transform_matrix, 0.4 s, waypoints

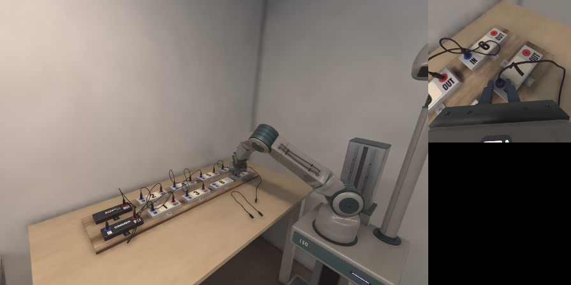R -21 -632 60, -44 -47 -76, -73 69 0, 26. Base. Camera 912 184 646, -63 -71 -30, -76 65 4
matrix: -0.523 -0.728 -0.443 -0.021 -0.554 0.686 -0.472 -0.632 0.647 -0.001 -0.762 0.060; gripper: 0.026
base: 0.000 0.000 0.000

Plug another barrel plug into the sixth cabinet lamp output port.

matrix: -0.697 -0.687 -0.205 0.006 -0.659 0.726 -0.194 -0.582 0.282 0.000 -0.959 0.115
